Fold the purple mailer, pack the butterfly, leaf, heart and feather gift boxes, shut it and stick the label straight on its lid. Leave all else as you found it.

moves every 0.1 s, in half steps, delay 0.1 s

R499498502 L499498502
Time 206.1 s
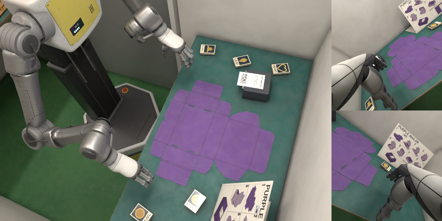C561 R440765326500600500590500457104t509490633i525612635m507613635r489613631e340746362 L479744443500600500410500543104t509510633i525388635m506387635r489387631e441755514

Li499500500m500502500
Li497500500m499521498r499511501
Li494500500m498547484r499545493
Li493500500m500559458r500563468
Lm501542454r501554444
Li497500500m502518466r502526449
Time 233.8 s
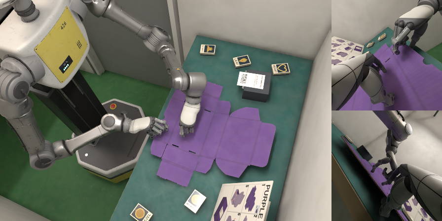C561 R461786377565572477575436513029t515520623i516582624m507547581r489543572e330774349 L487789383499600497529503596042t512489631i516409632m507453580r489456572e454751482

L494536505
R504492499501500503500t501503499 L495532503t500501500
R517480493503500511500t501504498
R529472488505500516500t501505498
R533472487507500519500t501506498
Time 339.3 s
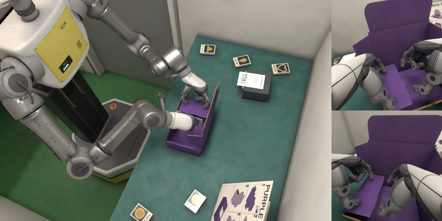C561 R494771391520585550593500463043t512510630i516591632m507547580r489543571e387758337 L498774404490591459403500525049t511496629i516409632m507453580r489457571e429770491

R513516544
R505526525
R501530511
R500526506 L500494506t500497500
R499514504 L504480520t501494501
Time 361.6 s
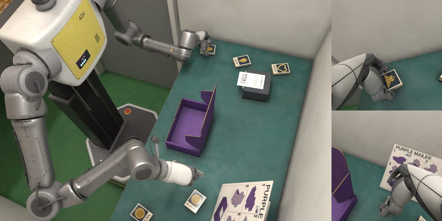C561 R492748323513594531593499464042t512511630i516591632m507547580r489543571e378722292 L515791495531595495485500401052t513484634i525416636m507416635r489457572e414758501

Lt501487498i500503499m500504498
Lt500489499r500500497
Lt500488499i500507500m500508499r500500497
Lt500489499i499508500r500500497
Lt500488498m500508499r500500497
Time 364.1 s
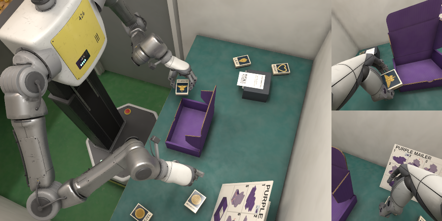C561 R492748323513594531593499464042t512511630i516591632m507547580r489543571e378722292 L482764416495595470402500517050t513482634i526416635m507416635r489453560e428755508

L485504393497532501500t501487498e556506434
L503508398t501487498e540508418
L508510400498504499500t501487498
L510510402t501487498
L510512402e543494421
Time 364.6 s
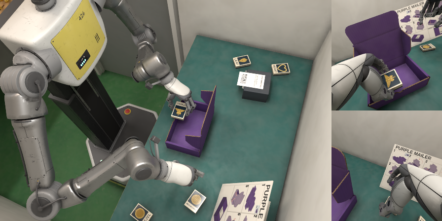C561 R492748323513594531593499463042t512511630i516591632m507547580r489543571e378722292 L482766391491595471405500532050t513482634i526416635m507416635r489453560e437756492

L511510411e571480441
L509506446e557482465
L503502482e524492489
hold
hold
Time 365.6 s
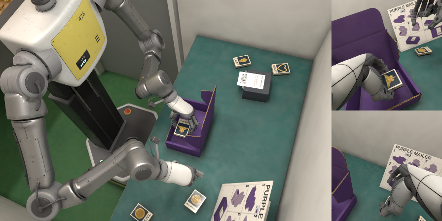C561 R492748323513594531593499463042t512511630i516591632m507547580r489543571e378722292 L485775375491595471405500532050t513482634i526416635m507416635r489453560e447754480

L508574500e490502512
L506560502e495500509
L501544503t501490499i499504500m499505499e494502505
L499524504t500497500i500501500m500502500
Lt500501500i500499500m500499500
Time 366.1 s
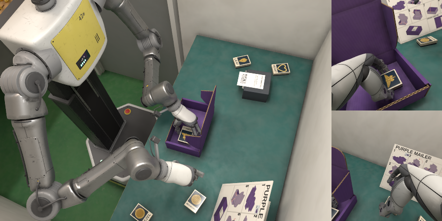C561 R492748323513594531593499464042t512511630i516591632m507547580r489543571e378722292 L486790375491595471405500532051t513483634i526416636m507416635r489453560e444755483

hold
Lt500501500i500499500m500499500
Li500499500m500499500
Lt500503500i500497500m500497500
Lt499506500i500494500m500494500r500502503
Lt499505500r500503507
Lr500503507
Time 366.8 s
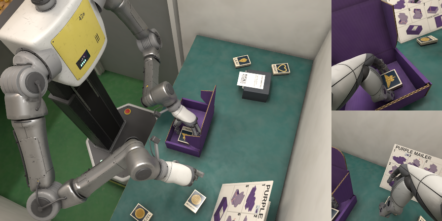C561 R492748323513594531593499464042t512511630i516591632m507547580r489543571e378722292 L486790375491595471405501531059t512487634i526412636m507412635r489453561e444755483

Lr500502507
hold
Lr500500503
hold
Lr500500501
hold
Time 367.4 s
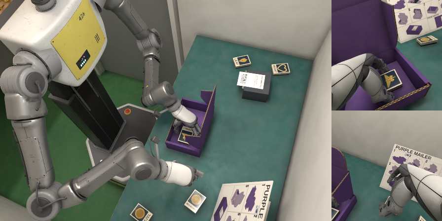C561 R492748323513594531593499464042t512511630i516591632m507547580r489543571e378722292 L486790375491595471405501531065t512490634i526408636m507408635r489457571e444755483

hold
L499458502
L499418502
L497406510e524490489
L495416524e523490499
L490438558e508496536
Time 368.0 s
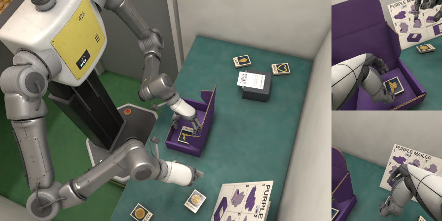C561 R491748323513594532593499464042t512511630i516591632m507547580r489543571e378722292 L486774376491595470405501531065t512490634i526408636m507408635r489457571e447754481

L485462596e491498575
L481476615e480496598
L479480621e473488607
L479482621e469480612
L482482612e471476606
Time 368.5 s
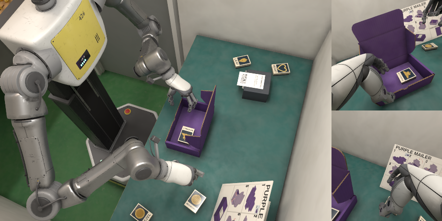C561 R491748323513594531593499464042t512511630i516591632m507547580r489543571e378722292 L482765402491595470405501531065t512490634i526408636m507408635r489457571e444753501

L488488572e481482567
L495496530e495492524
Le501498503
hold
hold
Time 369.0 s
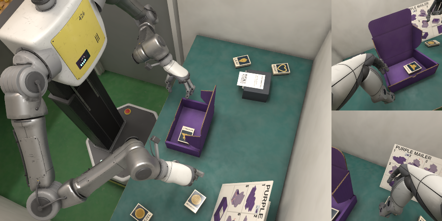C561 R492748323513594531593499463042t512511630i516591632m507547580r489543571e378722292 L480764414491595471405501532065t512490634i526408636m507408635r489457571e439749516

hold
hold
L497500503
hold
hold
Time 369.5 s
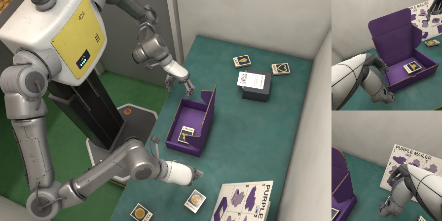C561 R492748323513594531593499464042t512511630i516591632m507547580r489543571e378722292 L480764414491595471405501532065t512490634i526408636m507408635r489457571e439749516

hold
L505500504500498500500
L532504512505494497500
L579510529513488492500e520498490
L632512554521482488500e528496486
L671510583525474487500e537494482
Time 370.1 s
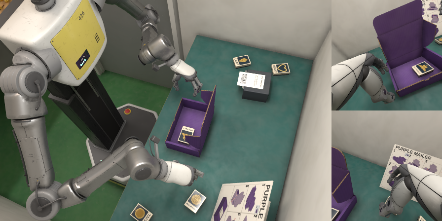C561 R491748323513594531593499463042t512511630i516591632m507547580r489543571e378722292 L496766420497598479403503524065t512490634i526408636m507408635r489457571e442749515

L694504615529466488500e544492480
L695496641528462492500e545492476
L675492658526462498500e543490476
L644490656520464502500e540488479
L607490640513468504500e535490482
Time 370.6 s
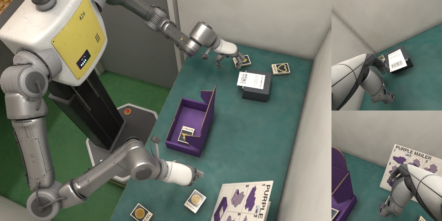C561 R492748323513594531593499463042t512511630i516591632m507547580r489543571e378722292 L540766453503600500400503497065t512490634i526408636m507408635r489457571e452747511

L568494609509476505500e525492487
L536496566506486502500e516496490
L514496529
L501498509503498499500
L499498502
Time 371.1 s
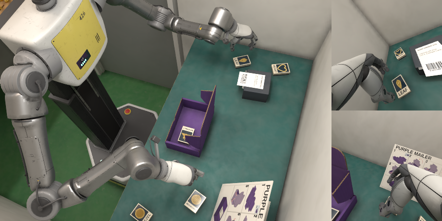C561 R492748323513594531593499464042t512511630i516591632m507547580r489543571e378722292 L553766473499600505402500482065t512490634i526408636m507408635r489457571e457745508

hold
hold
hold
L498496499
hold
hold
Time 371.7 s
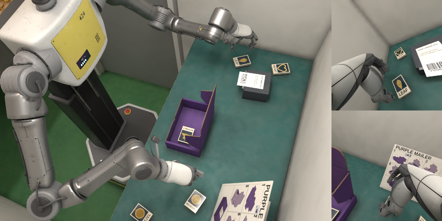C561 R492748323513594531593499464042t512511630i516591632m507547580r489543571e378722292 L554765473499600505402500482065t512490634i526408636m507408635r489457571e457745508

hold
L498542499t500503500i500497500m500497500
L498578499t499506500i500493500m500493500
L497562501t498509500i500490500m500490500
Lt498511500i500489500m500489500
L497502501
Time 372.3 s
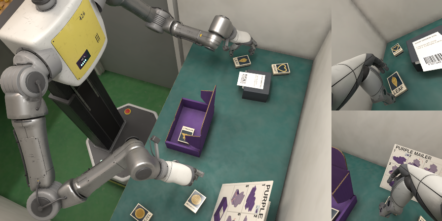C561 R492748323513594531593499464042t512511630i516591632m507547580r489543571e378722292 L554776472499600505402500482077t511495634i526402636m507402635r489457571e454747507

hold
L499504502
L506530500
L513558498500498500500
L511564499
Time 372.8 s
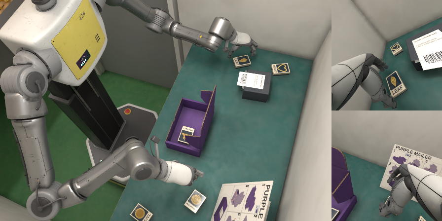C561 R492748323513594531593499464042t512511630i516591632m507547580r489543571e378722292 L554779472499600505402500482093t510504634i526394636m507395635r489457571e453747507

L504554501
L497530503
hold
L497498501
Lt500499500i500501500m500502500
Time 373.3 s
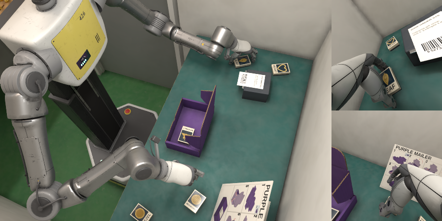C561 R492748323513594531593499464042t512511630i516591632m507547580r489543571e378722292 L556791473499600505402500481093t510504634i526394636m507395635r489457571e452749504

Lt501496500i500505500m500505500
Lt501493500i500508500m500508500
Lt502491500i500510500m500510500
Lt502490500i500510500m500510500
Lt501496500i500504500m500505500
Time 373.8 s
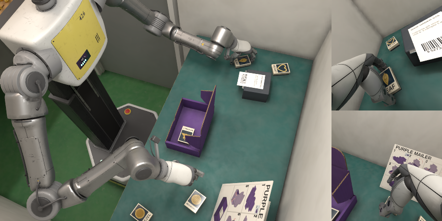C561 R492748323513594531593499464042t512511630i516591632m507547580r489543571e378722292 L556791472499600505402500481075t511495634i526404636m507404635r489457571e452749504

Lt500501500i500499500m499500500
Lt500495500i499501500m500502500
Lt500489500i499504500m500504499r500500497
Lt501486500i499506500m500506499
Lt500487500i500506500m500507499r500500497
Lt500487500i500508500m500508499r500500497
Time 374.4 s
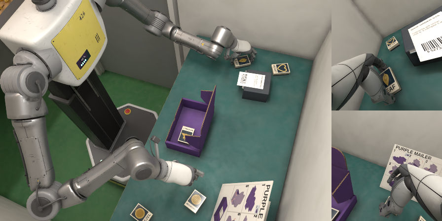C561 R492748323513594531593499464042t512511630i516591632m507547580r489543571e378722292 L556791472499600505402500481071t511493634i525406636m507406635r489457569e452749504

Lt500487500r500500497
Lt500487499r500500497
Lt500486500i499506500r500499497
L499492502t500486500r500499497
L500462500t500486500r500499497
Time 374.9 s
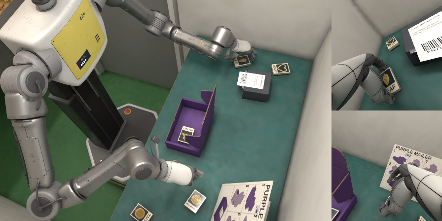C561 R492748323513594531593499464042t512511630i516591632m507547580r489543571e378722292 L556791473499600505402500481070t511493634i526407636m507407635r489456564e452749504

L497428495t500486500r500499498e520488508
L489410488500504500500t500487499r500499498
L477406480500508500500t500487499r500499499
L455420463500512500500t500487499r500498499
L431440445499516502500t500486500
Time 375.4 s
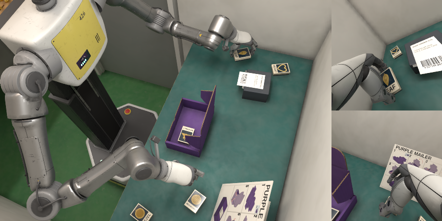C561 R492748323513594531593499464042t512511630i516591632m507547580r489543571e378722292 L553771469500600505401501485070t511493634i526407636m507407635r489455561e455747507

L413466431499518502500t500486500
L403486421501518503500t500487500e466520483
L398496418501518503500t500487500e462520480
L398498418499518502500t500486500e462522475
L398498418499518502500t500486500i500506500e461522469
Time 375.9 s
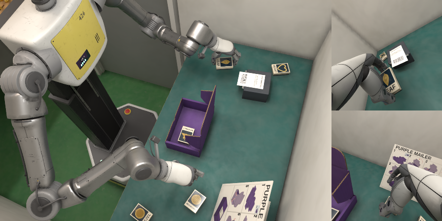C561 R492748323513594531593499464042t512511630i516591632m507547580r489543571e378722292 L529764449501600506400501501070t511493634i525407636m507407635r489453560e447751503

L398500418499518502500t500486500e463520465
L398498418499518502500t500487500e465518464
L396498417499518502500t499487500e466516462
L398498418499518502500t499486499e467514458
L398498418499518502500t499486499e468514454
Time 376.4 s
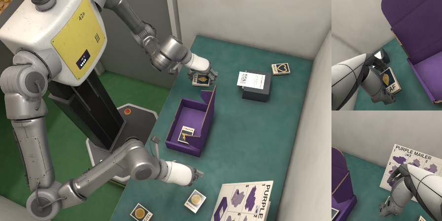C561 R492748323513594531593499464042t512511630i516591632m507547580r489543571e378722292 L500764425502600506402501518070t511493634i526407636m507407635r489453560e435757493

L398500418499518502500t499486499e469512452
L406500420499518502500t499487500e474510450
L449504423499514502500t499487500e491504447
L496512425t499487500e515498444
L531520428499504504500t499486500
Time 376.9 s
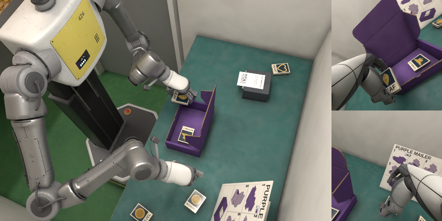C561 R491748323514594531593499463042t512511630i516591632m507547580r489543571e378722292 L483764406503600506405501530070t511493634i526407636m507407635r489453560e430759483

L546520435t499486500
L533510462t499486500
L512502489t499486499
Lt499486499
L497498503t499487499
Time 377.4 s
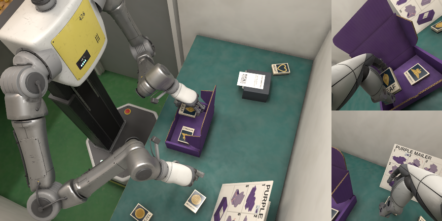C561 R492748323513594531593499464042t512511630i516591632m507547580r489543571e378722292 L491768395501600506405499531070t511493634i526407636m507407635r489453560e436757473

L499504502t499487500
L504536499t499487500e503502516
L509568499t499486500e523496539
L508578500t499486500e543490549
L508572502t499486500e536490540
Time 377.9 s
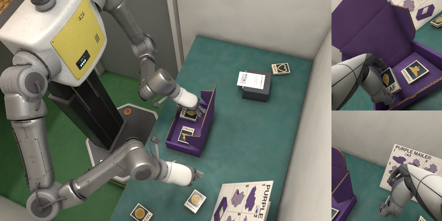C561 R491748323513594532593499463042t512511630i516591632m507547580r489543571e378722292 L492778394501600506405499531070t511493634i526407636m507407635r489453560e438757477

L505560504498500499500t499487499e512496523
L499544502t499490500i500505500m500505500e498500512
L497522503t500497500i500502500m500502500
Lt500501500i500499500m500499500
hold
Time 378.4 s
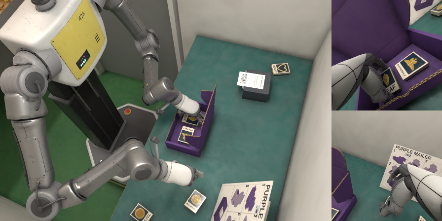C561 R491748323513594531593499464042t512511630i516591632m507547580r489543571e378722292 L492790394501600505405500531071t511494634i526407636m507406635r489453560e442756483

L501498503i500499500m500499500
Lt500501500i500499500m500499500
Lt500503500i500497500m500497500
L497498501t499506500i500493500m500493500r500501503
Lt499505500r500503506
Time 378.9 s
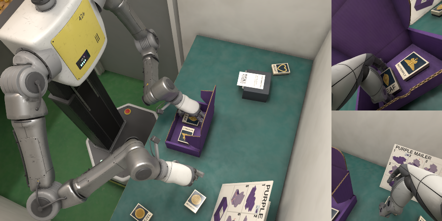C561 R492748323513594531593499464042t512511630i516591632m507547580r489543571e378722292 L493790394501600505405500531079t511498634i526402636m508402635r489453561e442756483

Lt500502500m499496500r500503507
Lr500502507
hold
Lr500500503
Lr500500502
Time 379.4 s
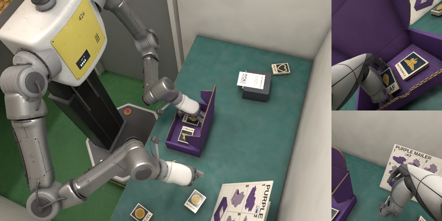C561 R492748323513594531593499464042t512511630i516591632m507547580r489543571e378722292 L493790394501600505405500531085t510500634i526398636m507398635r489457571e441756483

hold
L499490502
L499452502
L497412503
L486398517
L471408533e508498500
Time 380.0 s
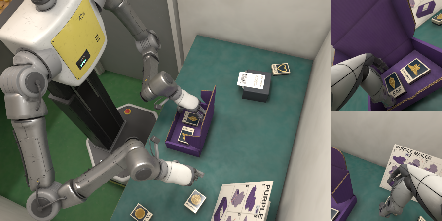C561 R492748323513594532593499464042t512511630i516591632m507547580r489543571e378722292 L492777395502600505405500531085t510500634i526398636m507398635r489457571e443756481

L449430562e489502528
L443452587502498501500t500502500i499498500m500498500e473506554
L490470604500494500500e484498572
L550480608499492502500t500502500i500498500m500498500e509486578
L590488608499490502500t500502500m500498500e526478577
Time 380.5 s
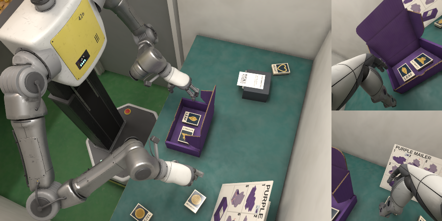C561 R491748323514594532593499464042t512511630i516591632m507547580r489543571e378722292 L488763417502600504404500528089t510502634i525396636m507396635r489457571e440755496

L607492601500488500500i500498500e532474571
L618494585500488500500i500499500e542470553
L625494569500488500500m500499500e550468535
L634498553499488497500e557468518
L639502544499488497500e563468505
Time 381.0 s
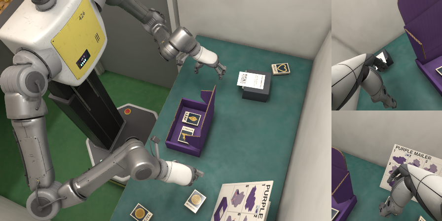C561 R492748323513594531593499463042t512511630i516591632m507547580r489543571e378722292 L517762437500600503402499519092t510503634i526395636m507395635r489457571e449749508

L644504541499488497500e568468496
L643504539499488497500e568466490
L642504540499488497500e567462485
L642504540499488497500e570458478
L643504539499488497500e572454472
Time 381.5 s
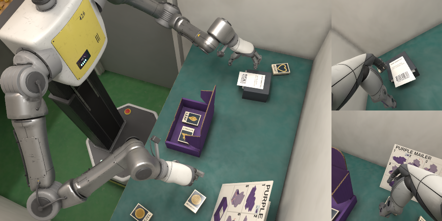C561 R492748323513594531593499463042t512511630i516591632m507547580r489543571e378722292 L559763448499600502400498507092t510503634i526395636m507395635r489457571e470737506

L641504538499488496500
L632514535499490496500
L618528533499490497500
L594554527499492497500
L567570519499492496500
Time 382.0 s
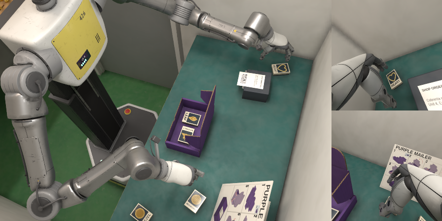C561 R492748323513594531593499463042t512511630i516591632m507547580r489543571e378722292 L590768457498600500400498499092t510503634i526395636m507394635r489457571e485727497

L534550511
L508518502
hold
hold
hold
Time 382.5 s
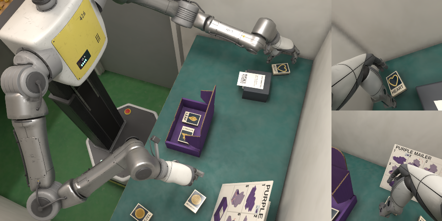C561 R491748323513594531593499464042t512511630i516591632m507547580r489543571e377722292 L597777459500600500400500496092t510503634i526395636m507394635r489457571e489724491

hold
L500500500
L500500500
hold
hold
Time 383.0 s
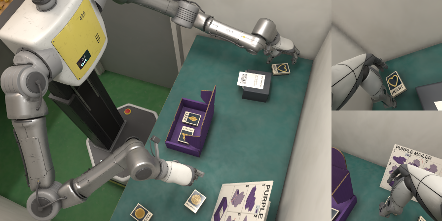C561 R492748323513594531593499464042t512511630i516591632m507547580r489543571e378722292 L597777459500600500400500496092t510503634i526395636m507394635r489457571e489724490

hold
L507530498
L514560494500498500500
L510566495
L503552499
L497530501
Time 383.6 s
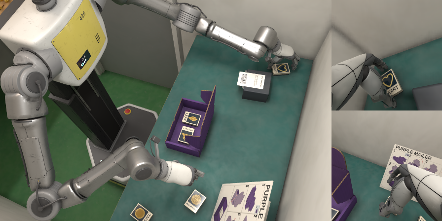C561 R492748323513594531593499463042t512511630i516591632m507547580r489543571e378722292 L600789458499600500400499495092t510503634i526395636m507394635r489457571e491723483

hold
hold
Lt500499500i500501500m500502500
Lt501496500i500505500m500505500
Lt501493500i500508500m500508500
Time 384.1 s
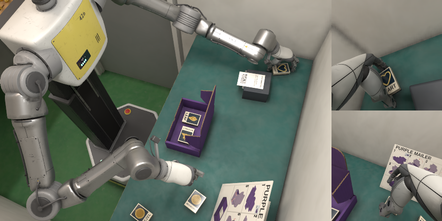C561 R492748323513594531593499464042t512511630i516591632m507547580r489543571e377722292 L600791458500600500400500495089t510502634i526397636m507396635r489457571e491722481

Lt502491500i500510500m500510500
Lt502490500i500510500m500511500
Lt500498500i500501500m500502500
Lt500493500i500502500m500502500r500500498
Lt500488500i499504500m500504499r500500497
Lt500488500r500500497
